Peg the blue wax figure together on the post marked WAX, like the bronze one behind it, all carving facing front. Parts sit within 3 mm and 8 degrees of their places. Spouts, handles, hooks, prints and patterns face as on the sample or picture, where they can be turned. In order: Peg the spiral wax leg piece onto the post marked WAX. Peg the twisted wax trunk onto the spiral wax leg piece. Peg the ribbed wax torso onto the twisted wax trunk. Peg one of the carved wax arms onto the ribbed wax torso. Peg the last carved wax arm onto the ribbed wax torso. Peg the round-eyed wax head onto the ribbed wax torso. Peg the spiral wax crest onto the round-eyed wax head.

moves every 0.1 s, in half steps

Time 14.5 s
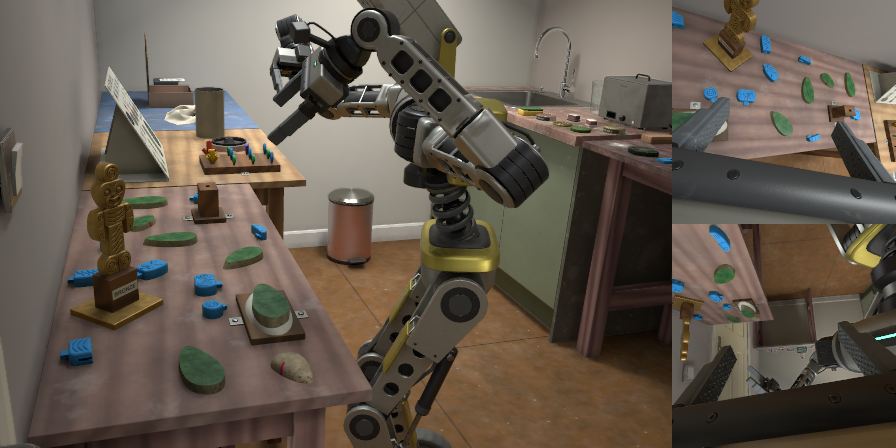C520 R489564623522563426592511537110e503579710 L480557515431568524499466594110e569566483

hold
B500500497
B500500490
B500500481
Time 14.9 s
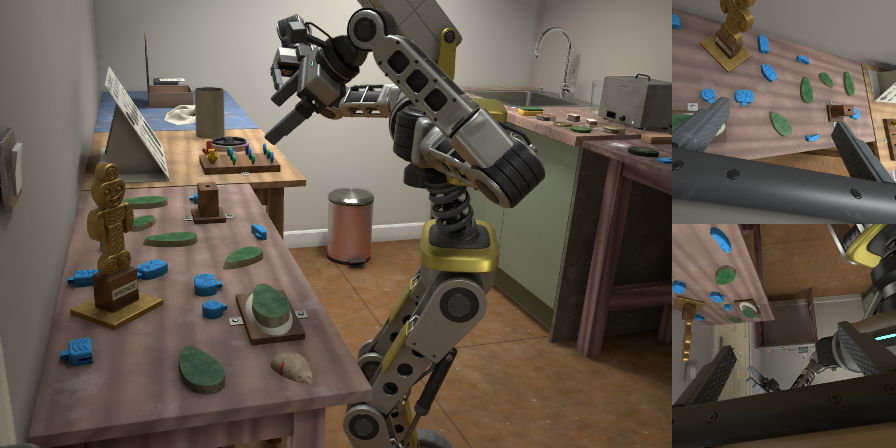C520 R489564624521563425593511535110e504579711 L478557517431568525500466594110e568566483

B500500471
L498500501 B500500461
B500500452
R500500503 B500500444
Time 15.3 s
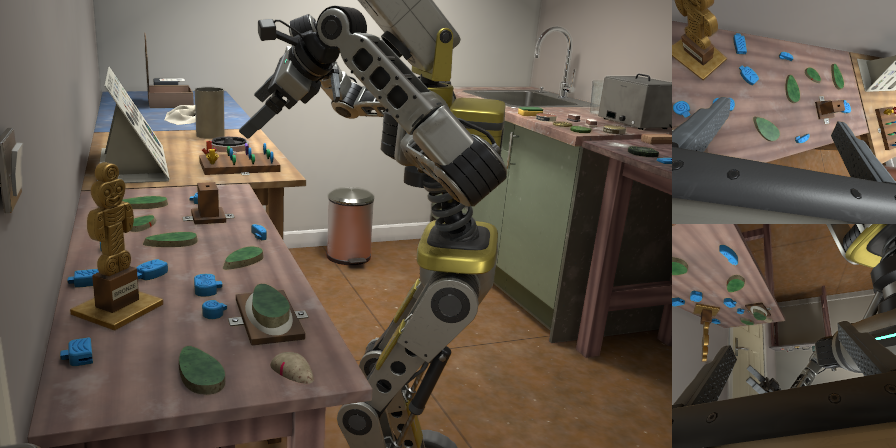C520 R492564634511563423597511523110e516579717 L467557528435568533512466593110e554566483

B500500437
R501500502 L500500503 B500500431
B500500426
B500500422
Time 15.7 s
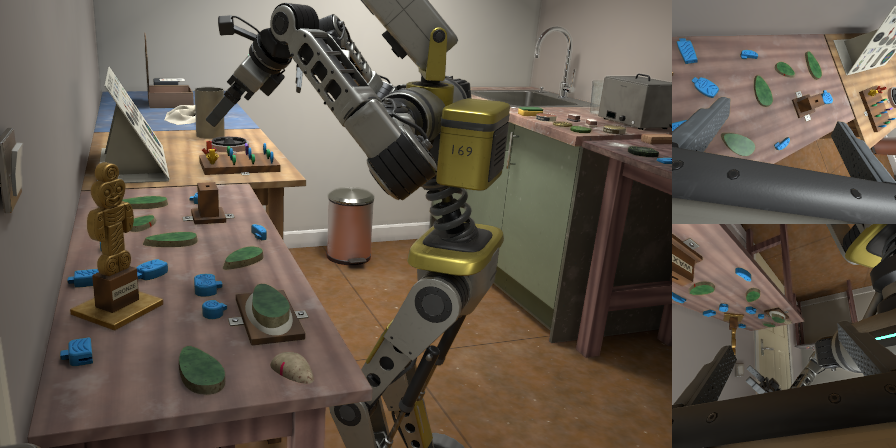C520 R499564648495563422599511503110e539579725 L453557550443568546531466589110e529566488

B500500419
B500500418
B500500417
B500500418
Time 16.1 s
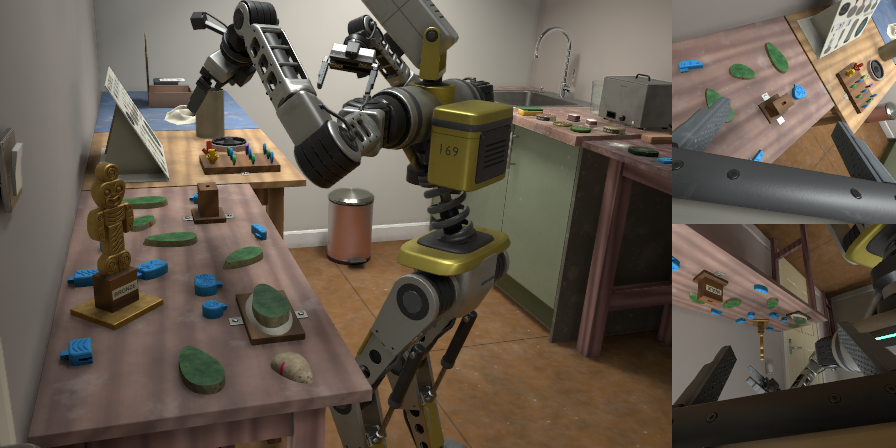C520 R511564663476563426597511479110e568579727 L443557579456568558552466579110e502566500

B500500421
B500500425
B500500429
B500500434
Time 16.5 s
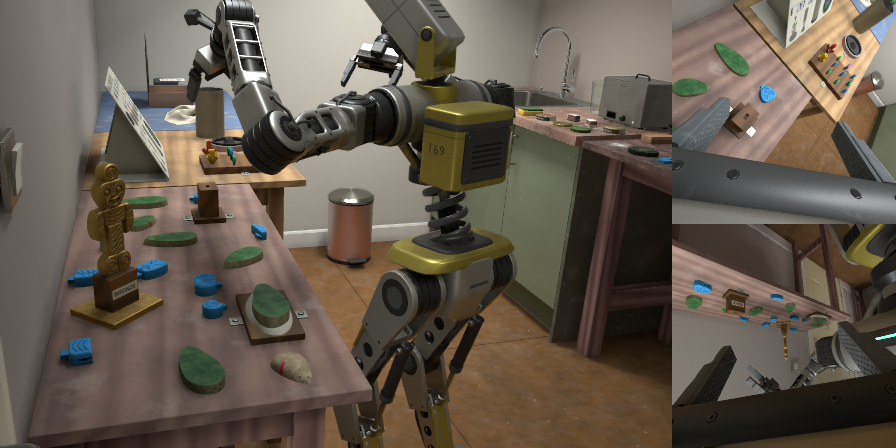C520 R525564673461563433590511458110e595579724 L440557607470568567568466565110e479566517

B500500441
B500500449
B500500457
L499500498 B500500466
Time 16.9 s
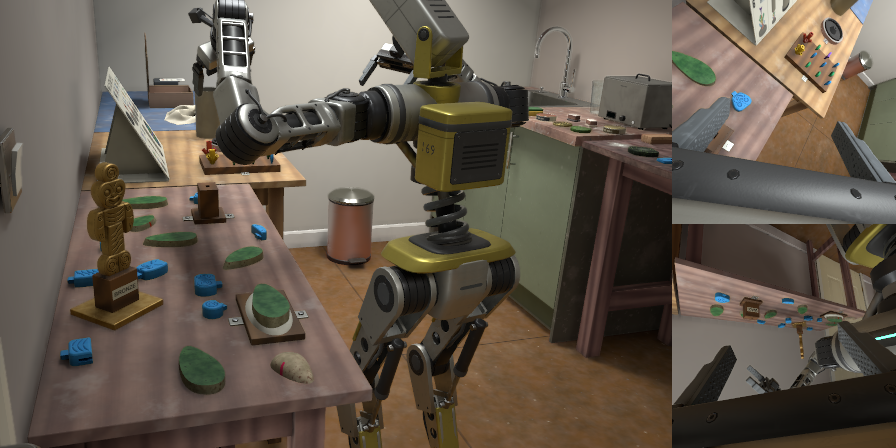C520 R535564678451563439583511445110e613579717 L441557625480568570576466555110e466566532

B500500475
R499500498 L500500497 B500500485
R497500500 L499500496 B499500495
B495500500
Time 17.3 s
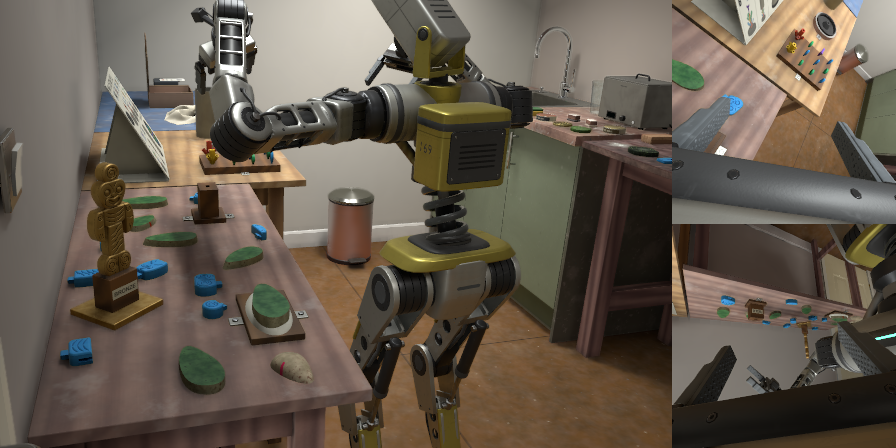C520 R538564679449563441581511442110e618579715 L442557629482568571578466552110e463566536

B489500501
L502498499 B481500500
B473500500
B466500500
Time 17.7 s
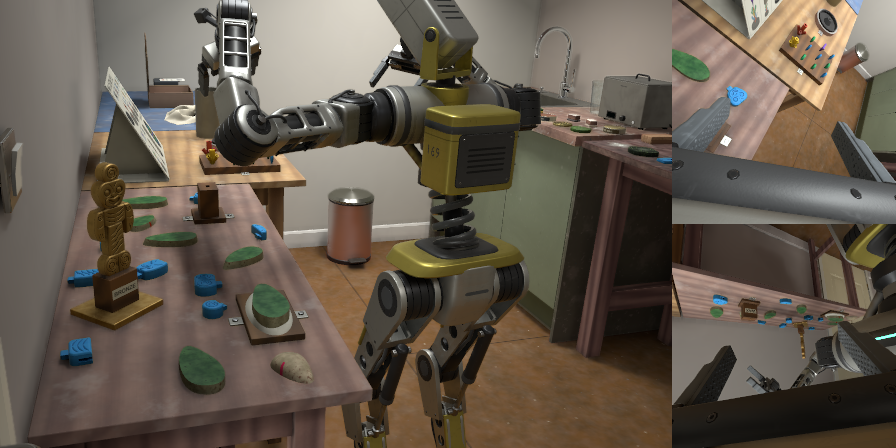C520 R541564671449563441581511442110e621579708 L445557621482568571578466552110e466566530

B459500500
B453500500
B448500500
B443500500
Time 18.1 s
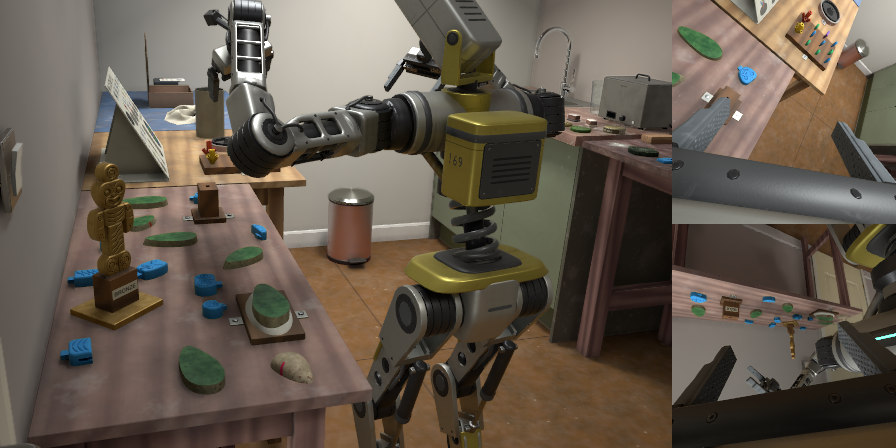C520 R550564653449563441581511442110e629579691 L454557602482568571578466552110e474566512

B438500500
B434500500
B431500500
B429500500
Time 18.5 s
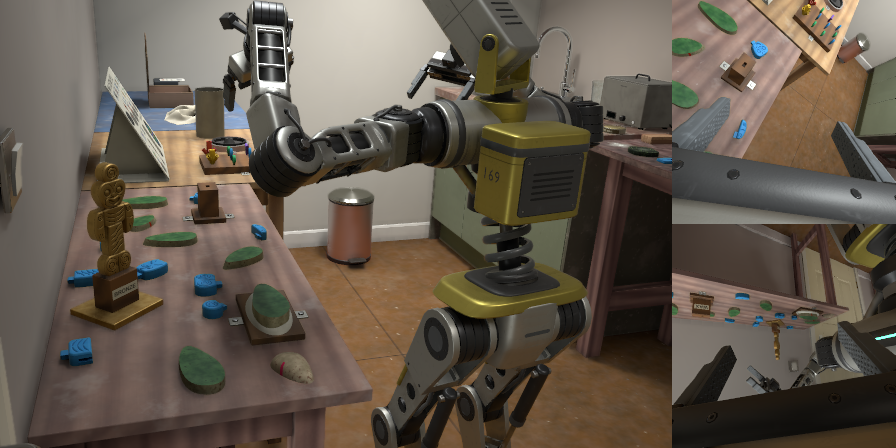C520 R560564630449563441581511442110e641579666 L464557579482568571578466552110e486566487

B428500500
B427500500
B427500500
B427500500
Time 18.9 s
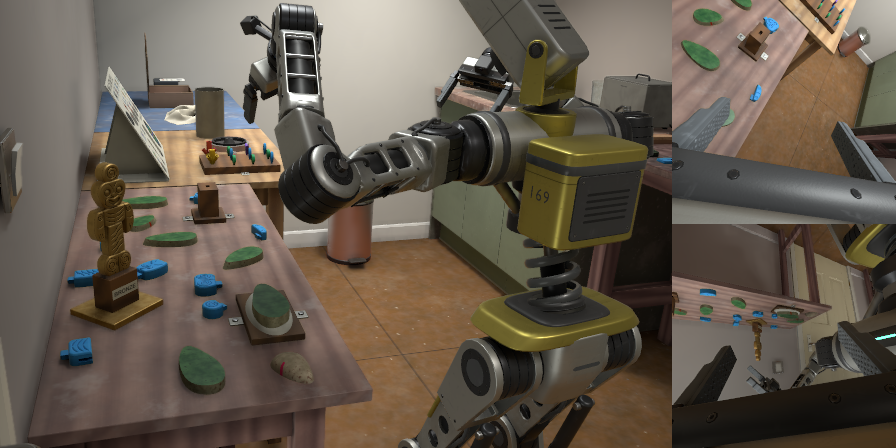C520 R573564602449563441581511442110e654579637 L478557551482568571578466552110e499566459

B429500500
B431500500
R500500500 B434500500
B438500500
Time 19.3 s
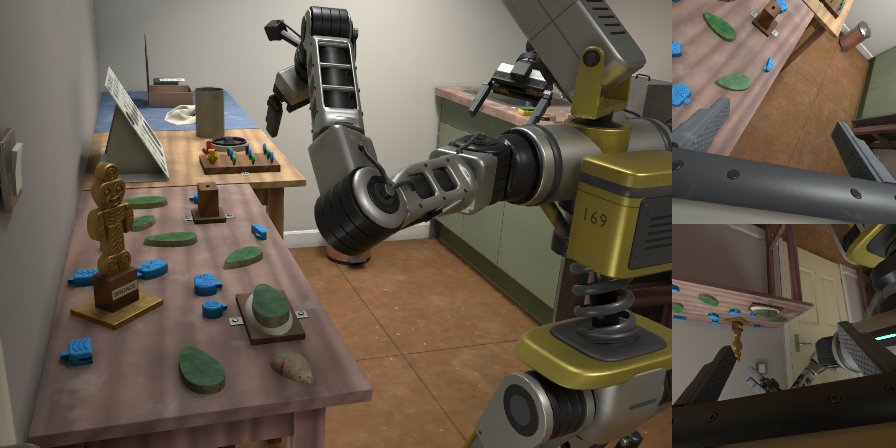C520 R587564572449563441581511442110e667579610 L492557521482568571578466552110e512566432

B442500500
B447500500
B453500500
B459500500
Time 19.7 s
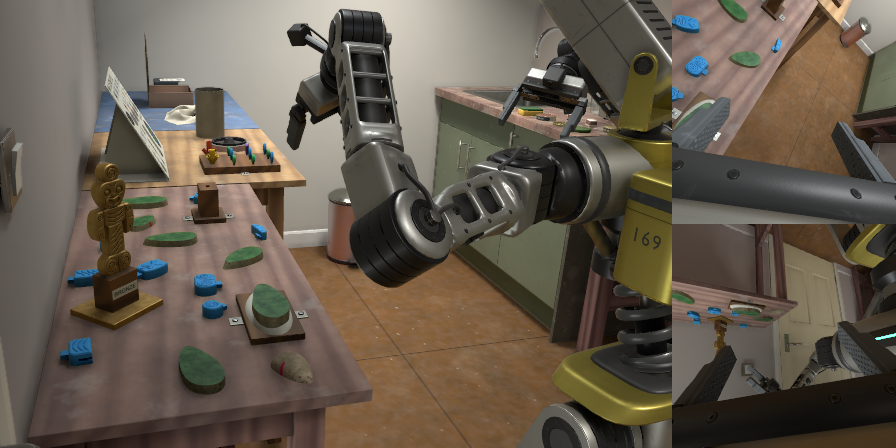C520 R597564552449563441581511442110e676579589 L501556501482568571578466552110e521566411

B466500500
B473500500
B480500500
B487500500
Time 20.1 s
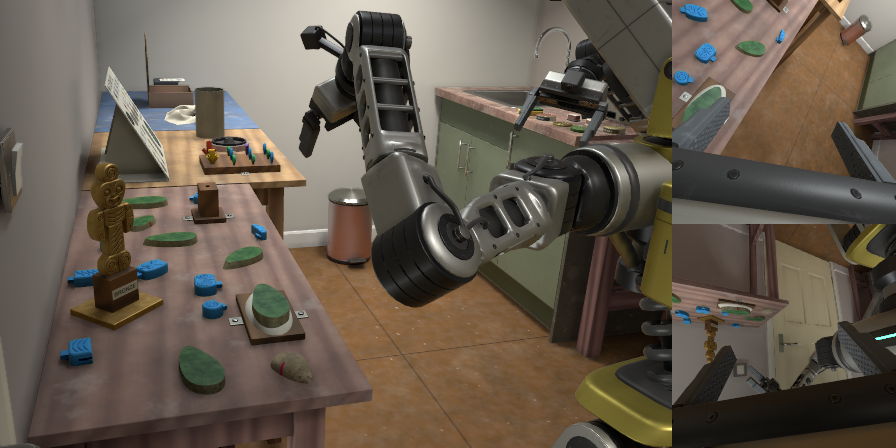C520 R601564542449563441581511442110e681579578 L505557491482568571578466552110e526566400

B494500501
B500500503
B503500509
B506500517
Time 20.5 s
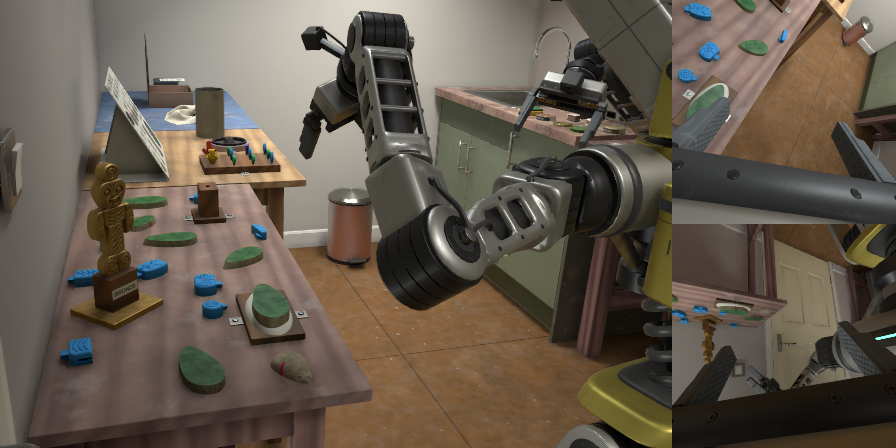C520 R600564542450563440582511444110e681579578 L505557490481568571577466553110e528566398

B508500525
L499500498 B510500532
B512501538
R499500498 B515501545
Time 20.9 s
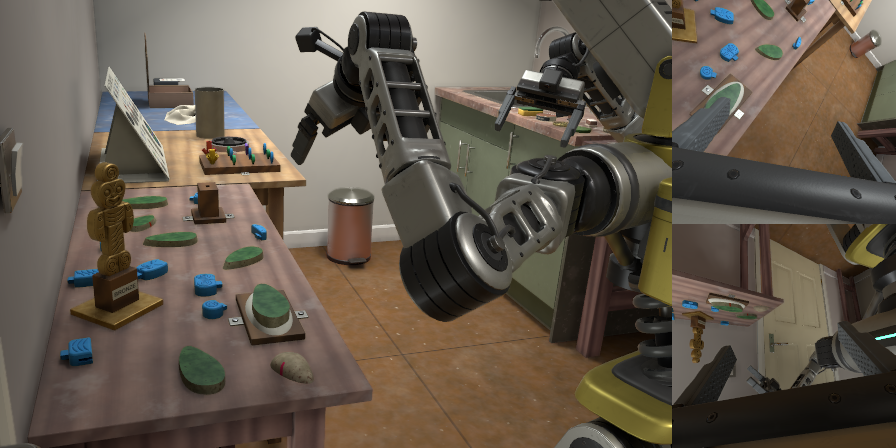C520 R590564542456563436587511452110e669579586 L501556481474568569572466561110e533566392

B517501551
B519501558
B521501563
L499500498 B522501568
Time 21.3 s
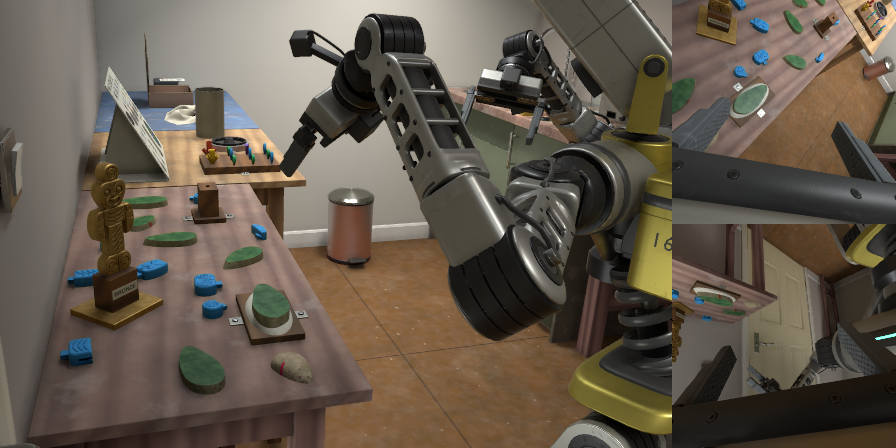C520 R574564542469563429594511468110e644579598 L497557466462568563560466572110e543566384

B523501572
B525502575
R499500498 B526502579
L500502500 B527502582
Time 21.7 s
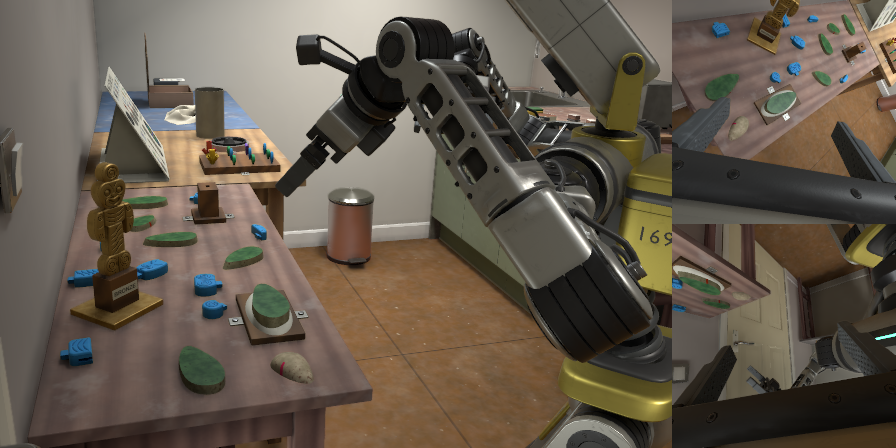C520 R556564538483563424599511487110e610579607 L495556448451568554545466583110e558566376

B528502584
L502500499 B528502585
B528502585
B528502585
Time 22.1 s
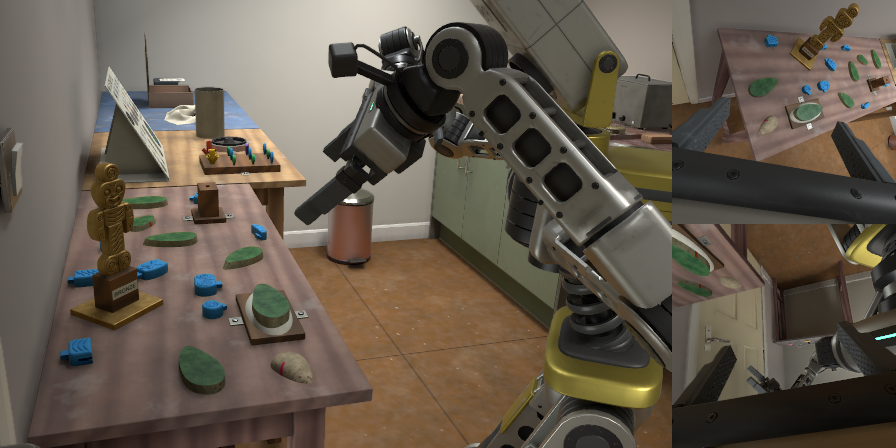C520 R532564526505563423598511516110e570579608 L500557422438568538520466592110e578566372

B528503585
B528503584
B527502582
R500500500 B526501579
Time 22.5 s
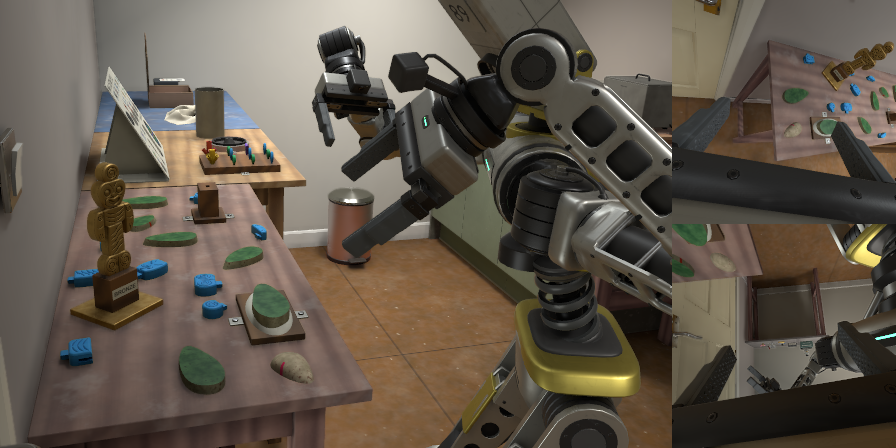C520 R515564510524563426591511539110e531579599 L509557402430568522496466594110e597566372

B525501576
B524502572
B522502568
B520501563
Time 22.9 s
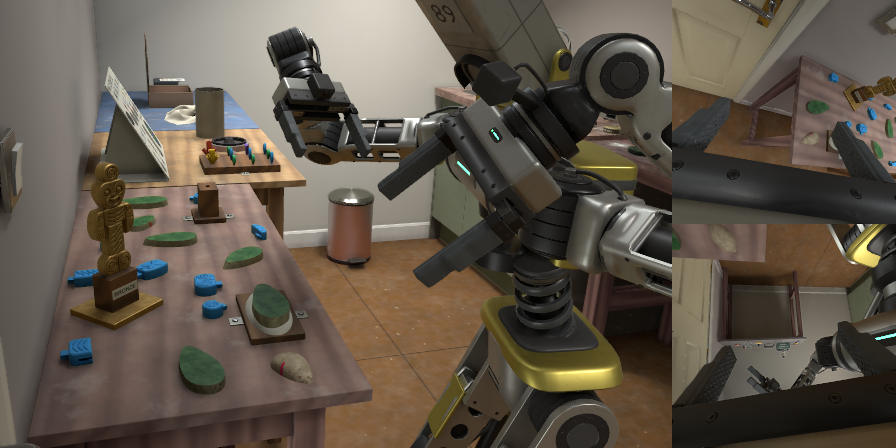C520 R504564494539563433581511558110e500579584 L520557387427568507477466591110e613566376

L500500500 B519501557
B517501551
B515501545
L500500500 B513500539
